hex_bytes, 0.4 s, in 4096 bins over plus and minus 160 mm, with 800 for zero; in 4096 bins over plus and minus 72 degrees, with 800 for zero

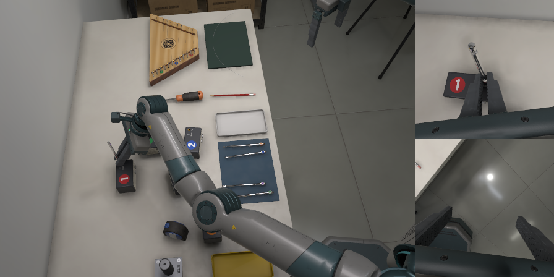R 362 914 946, 0 100 0, 77 0 64, 128. L -331 1052 545, -54 82 -20, -34 0 94, 10. Camera 1126, -4 86 51, 100 4 0

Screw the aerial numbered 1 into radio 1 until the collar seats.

7FB7FD7FB8008008000007EF7E181A5F2803AE8FFF
